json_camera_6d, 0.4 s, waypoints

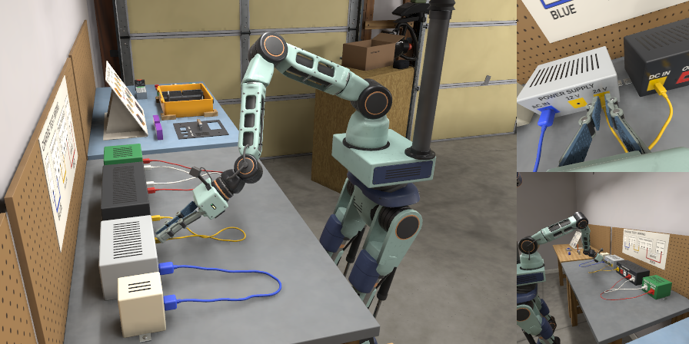R -249 162 1286, -80 60 2, -27 -39 88, 12. Base. Camera 1590, 0 -91 -40
{"arm": {"position": [-0.249, 0.162, 1.286], "rotation": [-0.538, -0.696, -0.475, -0.273, -0.389, 0.880], "gripper": 0.012}, "base": [0.000, 0.000, 0.000]}

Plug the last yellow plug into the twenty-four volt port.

{"arm": {"position": [-0.247, 0.162, 1.286], "rotation": [-0.540, -0.695, -0.475, -0.273, -0.389, 0.880], "gripper": 0.033}, "base": [0.000, 0.000, 0.000]}
